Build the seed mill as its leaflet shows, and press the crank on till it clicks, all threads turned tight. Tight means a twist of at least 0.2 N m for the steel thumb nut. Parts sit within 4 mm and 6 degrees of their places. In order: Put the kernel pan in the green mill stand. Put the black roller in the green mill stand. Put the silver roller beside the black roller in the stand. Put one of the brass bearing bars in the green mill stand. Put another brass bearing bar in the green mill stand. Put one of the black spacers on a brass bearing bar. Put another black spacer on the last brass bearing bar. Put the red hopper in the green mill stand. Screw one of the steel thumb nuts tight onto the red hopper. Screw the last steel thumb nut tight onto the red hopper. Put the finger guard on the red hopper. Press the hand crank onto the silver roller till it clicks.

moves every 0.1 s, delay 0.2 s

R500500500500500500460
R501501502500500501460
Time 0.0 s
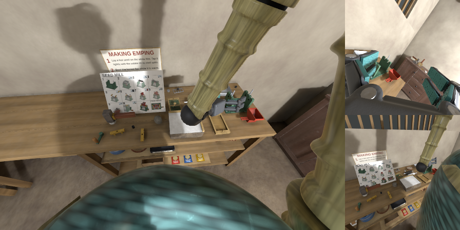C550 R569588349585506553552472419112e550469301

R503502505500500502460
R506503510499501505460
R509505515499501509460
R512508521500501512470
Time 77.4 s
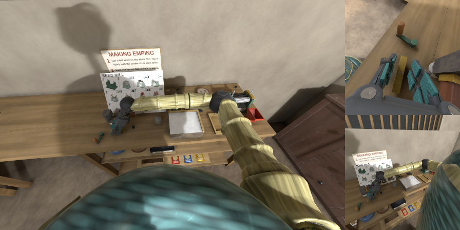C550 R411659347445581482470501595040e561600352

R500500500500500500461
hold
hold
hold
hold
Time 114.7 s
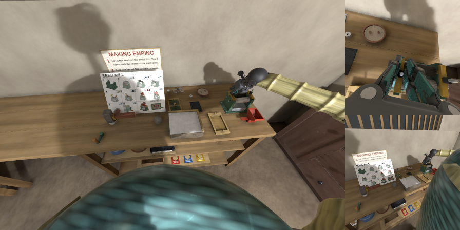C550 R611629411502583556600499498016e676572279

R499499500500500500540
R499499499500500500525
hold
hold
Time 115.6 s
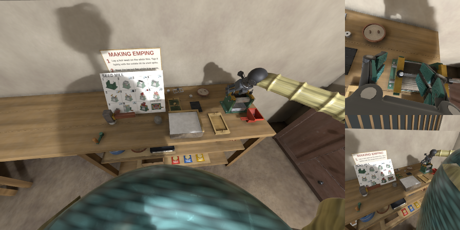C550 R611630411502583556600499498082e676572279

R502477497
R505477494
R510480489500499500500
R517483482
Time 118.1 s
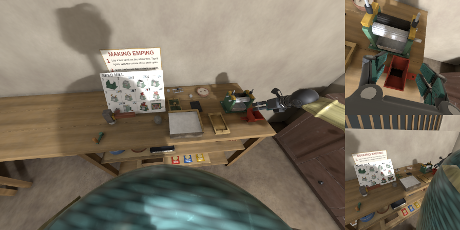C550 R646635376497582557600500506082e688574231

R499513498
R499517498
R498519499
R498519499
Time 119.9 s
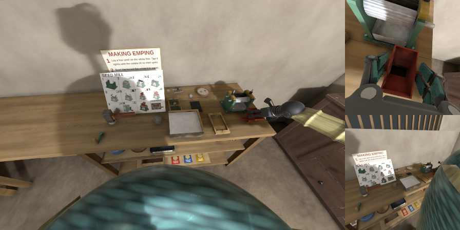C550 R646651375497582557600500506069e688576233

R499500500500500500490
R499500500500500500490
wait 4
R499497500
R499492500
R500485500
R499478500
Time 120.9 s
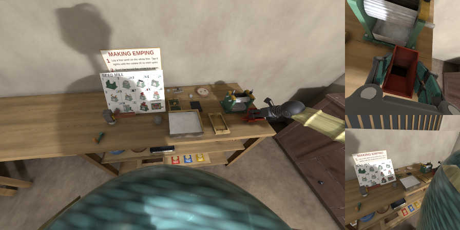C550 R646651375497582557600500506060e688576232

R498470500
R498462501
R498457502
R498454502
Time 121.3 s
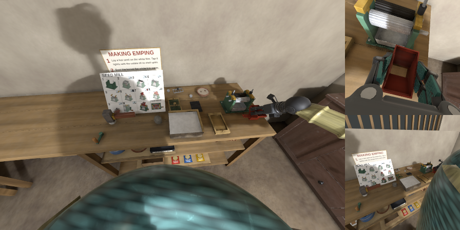C550 R646642375497582557600500506060e688575231

R498452503
R497452504e500496505
R494458508e500497511
R491467512500499499500
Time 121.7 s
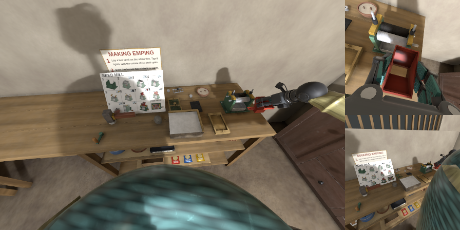C550 R645623376497582557600500506060e688572230

R487475520
R483483525499499500500
R482492527499498500500
R482500526500498499500
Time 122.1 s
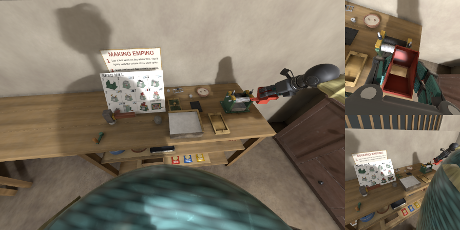C550 R642608381497582556600499507060e687570238

R485506522
R488509517
R492510510500499500500
R495509505
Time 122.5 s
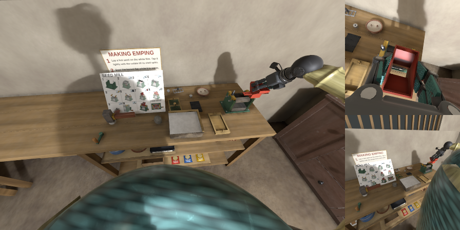C550 R634608392496583555600499509060e685568251

R498506502
R499504500
hold
R499500500
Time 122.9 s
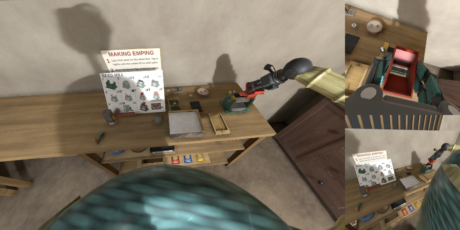C550 R632612396495583555599499510060e684568255

R499499500
hold
hold
hold
hold
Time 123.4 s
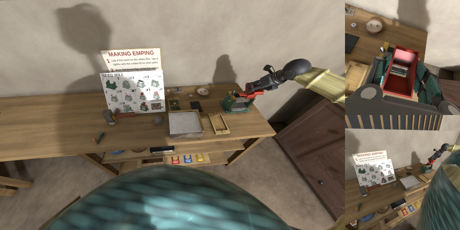C550 R632612396495583555599499510060e684568255

hold
R498499502
R497499505
R496499510
R496498514
R495498517
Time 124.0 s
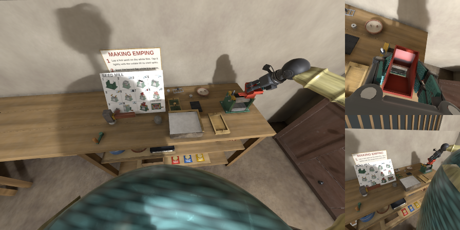C550 R632612397495583555599499510060e684568256

R493499519e495501518
R494500518e495502517
R495501516e495503516
R496501512e496502512
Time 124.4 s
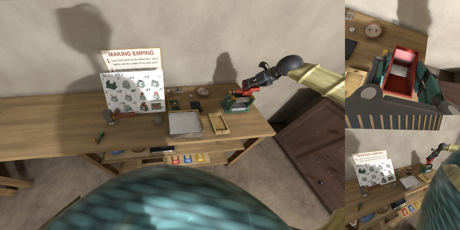C550 R630613405495583555599499510060e682568263

R496504508e497499508
R498506504e499501503
R499505502
R499504500
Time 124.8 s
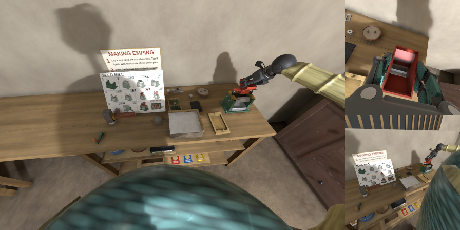C550 R628614410495583555599499510060e680568269

R499503500
R499502499
R499501499
hold
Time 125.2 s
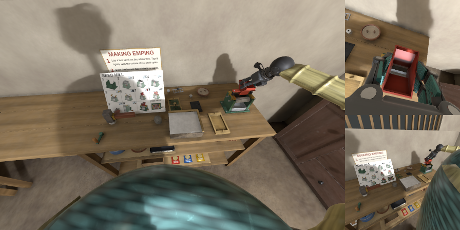C550 R628617410495583555599499510060e680569269

R499499500
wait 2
R499500500
R499502500
R499505500
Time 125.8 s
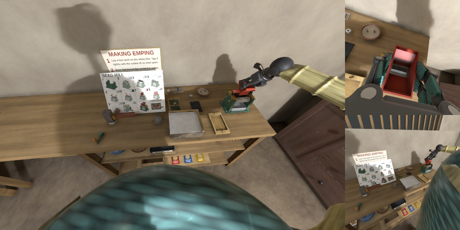C550 R628617410495583555599499510060e680569269

R499506499
R499506499
R500505500
R500503500
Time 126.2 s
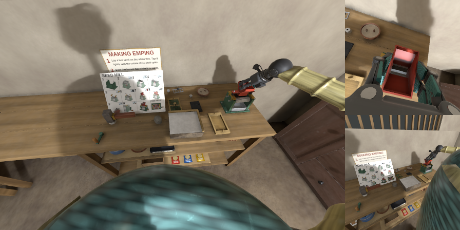C550 R628619410495583555599499510060e680570269

R499502500500500500500
R499502500
hold
hold
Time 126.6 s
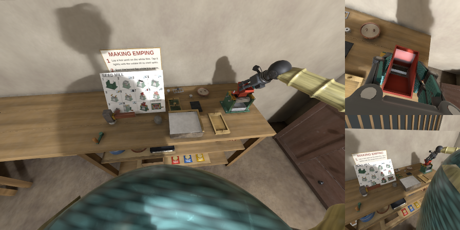C550 R628621410495583555599500510060e680570269

R499502500499500499514
hold
R499501500500500500500
hold
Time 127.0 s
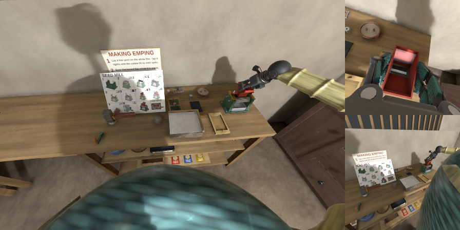C550 R628621410495583555599499510073e680570269

R500497499
R499494500
R499488500
R499481500
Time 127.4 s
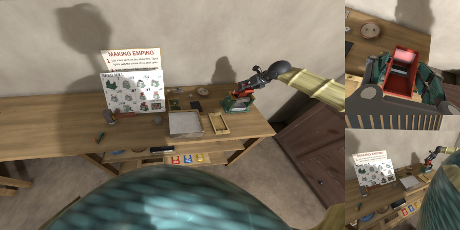C550 R628621410495583555599500510074e680570269

R498477500500500499500
R496478501499499499500
R491482503499496498500
R486485504498494496500
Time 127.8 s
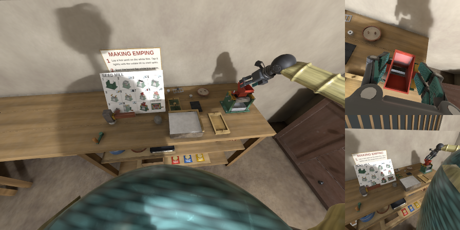C550 R628613410495583555599499511074e680568269

R480490506496492494500
R475495509495489493500e489494525
R470499511495487492500e487495528
R468500511495486491500e485494530
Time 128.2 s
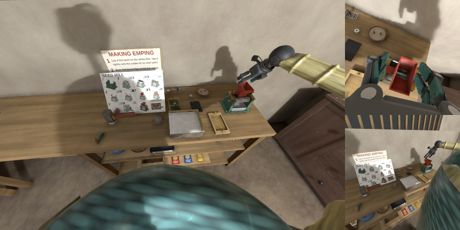C550 R621607413495586551598493521074e677564275

R466499511495485491500e483493532
R465500512494485492500e481493533
R465502512494484492500
R466504512495484492500
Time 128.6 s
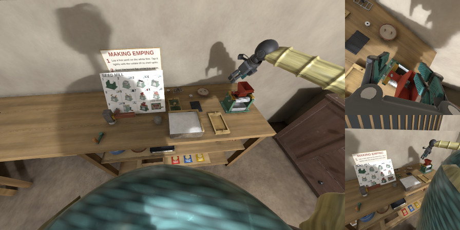C550 R607607417496590543589484543074e671562288

R466507511496484492500
R466512511497484493500
R465518512498484493500
R465523513498484493500e478508528
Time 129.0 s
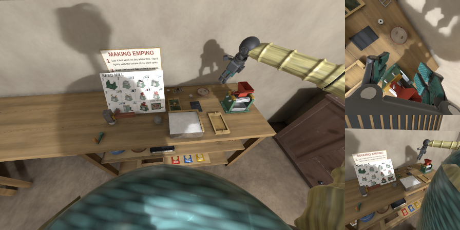C550 R592610423497594535573478564074e662559301

R464526512499483493500
R464529512499483493500
R465530512498483494500
R465529512497484495500
